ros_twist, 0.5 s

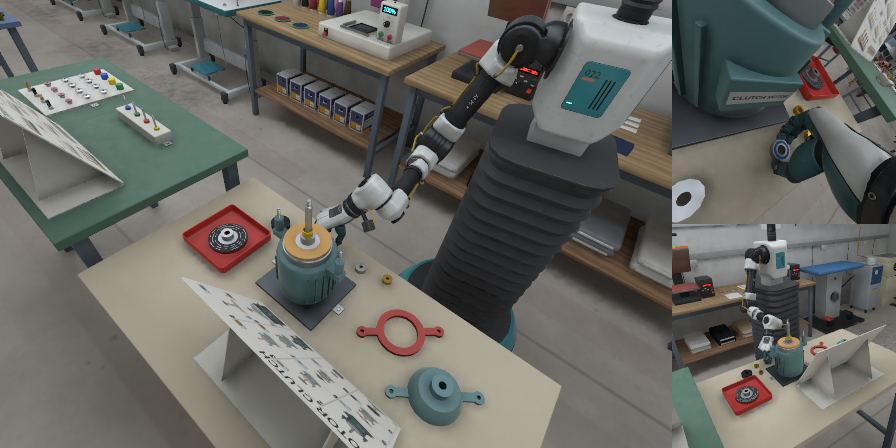R 421 -453 15, 0 0 -100, 51 -86 0, 30, tips 15 26 125, 24 70 126, 6 71 126, -10 40 66, -22 39 60. Base. Camera 1012 -171 770, -64 -28 -71, -48 87 8

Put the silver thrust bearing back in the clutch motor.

twist: {linear: {x: 0.000, y: 0.000, z: 0.000}, angular: {x: 0.00, y: 0.00, z: 0.00}}
gripper: {position: 0.012}
thumb: {thumb_x: 0.004, thumb_y: 0.022, thumb_z: -0.007}
index: {index_x: -0.002, index_y: -0.011, index_z: -0.003}
middle: {middle_x: 0.000, middle_y: -0.008, middle_z: -0.004}
ring: {ring_x: 0.000, ring_y: 0.000, ring_z: -0.005}
little: {little_x: 0.001, little_y: 0.000, little_z: -0.003}
cmd_vel: {linear: {x: 0.000, y: 0.000}, angular: {z: 0.000}}
